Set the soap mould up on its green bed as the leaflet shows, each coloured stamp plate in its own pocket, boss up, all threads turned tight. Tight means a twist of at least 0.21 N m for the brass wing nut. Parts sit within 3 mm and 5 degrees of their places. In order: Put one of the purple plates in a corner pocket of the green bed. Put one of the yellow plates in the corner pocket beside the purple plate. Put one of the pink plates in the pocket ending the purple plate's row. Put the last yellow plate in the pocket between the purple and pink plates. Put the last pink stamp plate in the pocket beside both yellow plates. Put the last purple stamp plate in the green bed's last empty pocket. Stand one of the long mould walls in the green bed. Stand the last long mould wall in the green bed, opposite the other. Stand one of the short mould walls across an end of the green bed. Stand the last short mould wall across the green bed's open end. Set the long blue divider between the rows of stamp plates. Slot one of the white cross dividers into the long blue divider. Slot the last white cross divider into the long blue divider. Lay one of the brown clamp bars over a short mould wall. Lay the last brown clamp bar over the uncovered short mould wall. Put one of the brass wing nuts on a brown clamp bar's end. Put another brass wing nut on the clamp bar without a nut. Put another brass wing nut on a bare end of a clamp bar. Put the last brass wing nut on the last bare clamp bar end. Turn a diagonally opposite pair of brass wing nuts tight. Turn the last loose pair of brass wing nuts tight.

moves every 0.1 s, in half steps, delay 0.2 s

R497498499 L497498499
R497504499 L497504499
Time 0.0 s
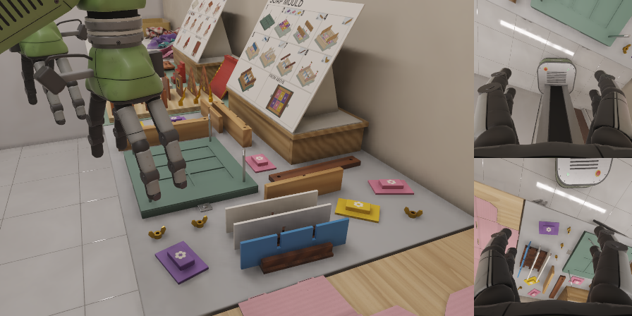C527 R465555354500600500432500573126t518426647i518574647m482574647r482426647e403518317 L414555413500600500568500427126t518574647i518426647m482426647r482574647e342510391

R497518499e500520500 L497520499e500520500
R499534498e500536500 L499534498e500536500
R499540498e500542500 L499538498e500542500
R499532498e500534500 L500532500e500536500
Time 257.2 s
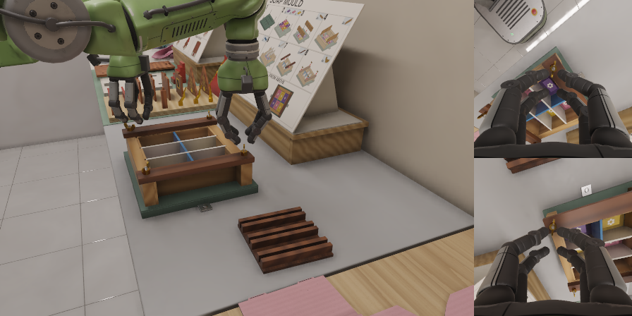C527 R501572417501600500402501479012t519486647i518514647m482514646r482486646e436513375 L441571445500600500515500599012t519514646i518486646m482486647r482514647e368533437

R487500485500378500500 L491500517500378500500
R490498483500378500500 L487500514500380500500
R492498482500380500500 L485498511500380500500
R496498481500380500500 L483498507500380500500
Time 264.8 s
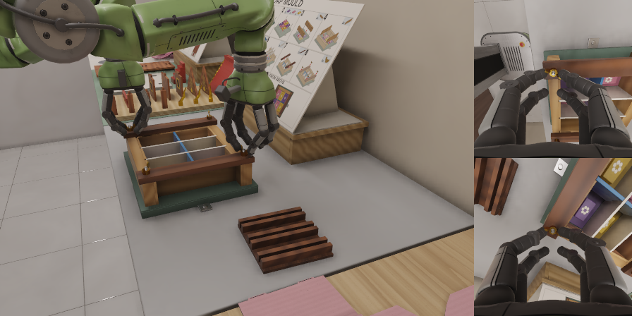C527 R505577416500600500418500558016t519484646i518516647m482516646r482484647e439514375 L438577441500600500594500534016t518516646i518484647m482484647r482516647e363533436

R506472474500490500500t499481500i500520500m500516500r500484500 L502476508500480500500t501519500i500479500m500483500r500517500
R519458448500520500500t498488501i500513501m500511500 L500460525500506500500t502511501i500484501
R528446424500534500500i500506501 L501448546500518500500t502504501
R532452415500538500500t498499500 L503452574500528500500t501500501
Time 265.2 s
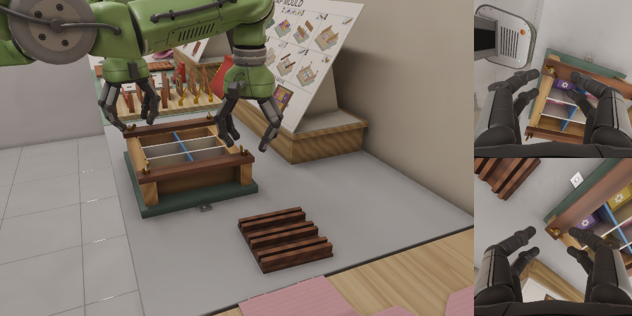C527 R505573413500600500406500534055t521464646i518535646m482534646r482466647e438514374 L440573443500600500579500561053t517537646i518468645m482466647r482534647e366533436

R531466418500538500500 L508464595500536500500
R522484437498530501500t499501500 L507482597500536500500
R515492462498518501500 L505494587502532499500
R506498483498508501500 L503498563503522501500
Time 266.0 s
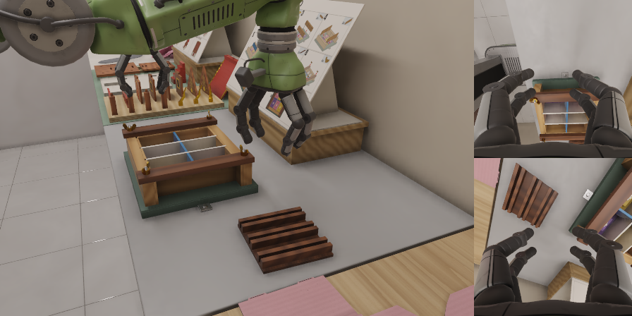C527 R514564393500600500422500562060t518462647i518538647m482538646r482462647e442512365 L442564472500600499596500529060t518538647i518462646m482462647r482538647e373524444

R497498499
hold
hold
hold
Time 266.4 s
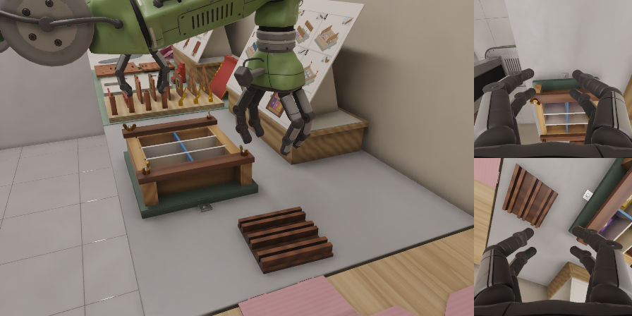C527 R514564393500600500422500562060t518462647i518538647m482538646r482462647e442512365 L442564472500600500596500529060t518538647i518462646m482462647r482538647e373524444

hold
hold
hold
hold
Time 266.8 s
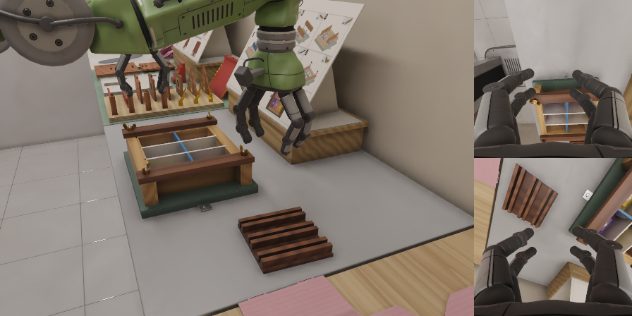C527 R514564393500600500422500562060t518462647i518538647m482538646r482462647e442512365 L442564472500600500596500529060t518538647i518462646m482462647r482538647e373524444

hold
hold
hold
hold
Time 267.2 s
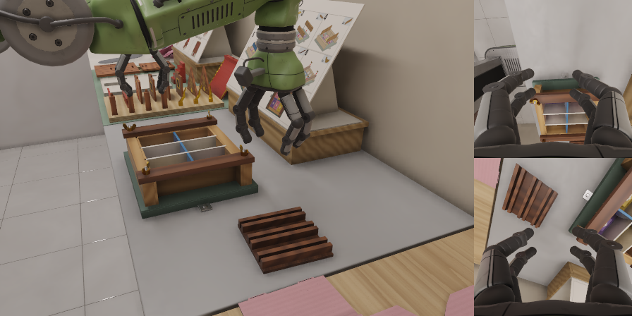C527 R514564393500600500422500562060t518462647i518538647m482538646r482462647e442512365 L442564472500600500596500529060t518538647i518462646m482462647r482538647e373524444

done
